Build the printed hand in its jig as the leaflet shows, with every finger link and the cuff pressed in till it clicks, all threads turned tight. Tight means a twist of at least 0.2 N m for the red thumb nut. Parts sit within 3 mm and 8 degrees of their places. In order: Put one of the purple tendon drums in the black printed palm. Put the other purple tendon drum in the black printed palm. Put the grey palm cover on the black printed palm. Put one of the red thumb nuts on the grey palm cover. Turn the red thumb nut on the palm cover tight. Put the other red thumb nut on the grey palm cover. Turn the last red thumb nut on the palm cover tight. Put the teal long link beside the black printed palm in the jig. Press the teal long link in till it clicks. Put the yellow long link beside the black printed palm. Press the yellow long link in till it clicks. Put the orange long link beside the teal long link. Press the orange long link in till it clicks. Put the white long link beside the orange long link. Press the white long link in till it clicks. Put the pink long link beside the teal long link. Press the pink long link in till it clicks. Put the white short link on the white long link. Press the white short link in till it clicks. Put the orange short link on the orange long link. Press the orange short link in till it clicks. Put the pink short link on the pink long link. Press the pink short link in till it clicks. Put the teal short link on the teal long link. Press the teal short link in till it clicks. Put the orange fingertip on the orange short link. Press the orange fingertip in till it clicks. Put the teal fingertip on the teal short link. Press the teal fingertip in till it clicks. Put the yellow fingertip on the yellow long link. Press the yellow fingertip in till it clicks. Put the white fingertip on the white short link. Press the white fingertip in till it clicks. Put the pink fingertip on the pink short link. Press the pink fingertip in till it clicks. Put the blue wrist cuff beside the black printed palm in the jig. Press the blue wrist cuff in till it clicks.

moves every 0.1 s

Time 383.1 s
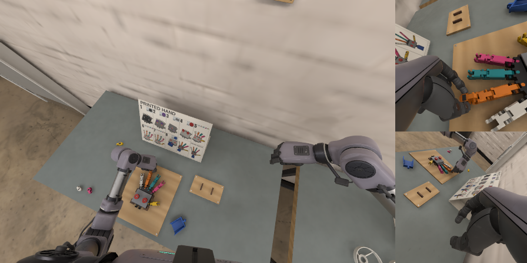C566 R584635276500600500402500521013t515527624i522566625m505544574r489540566l473538559e637588198 L433701276487598484401487501005t514467624i522441625m505455562r488458556l472460551e411645207

L497506501497499487500
L497505500498499492500
hold
L500501500
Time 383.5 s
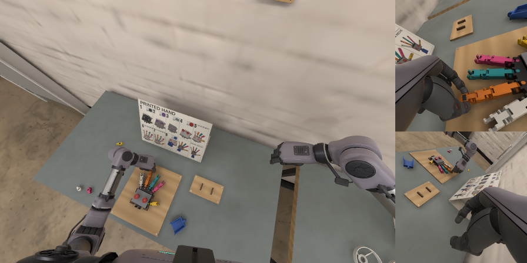C566 R584635276500600500402500521013t515527624i522566625m505544574r489540566l473538559e637588198 L432702276497598482400497500005t514467624i522441625m505455562r488458556l472460551e404642210

hold
hold
Lt503489497i499510496
Lt501496499i500504499
Lt500501500i500499500
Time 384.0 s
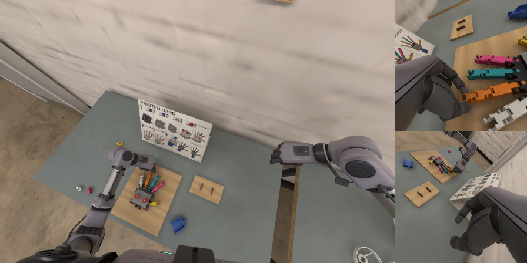C566 R584635276500600500402500521013t515527624i522566625m505544574r489540566l473538559e637588198 L432702277497598482400497500005t514468624i522440625m505455562r488458556l472460551e404642210

hold
Lt500501500i500499500
Lt500501500
Lt500503500i500497500
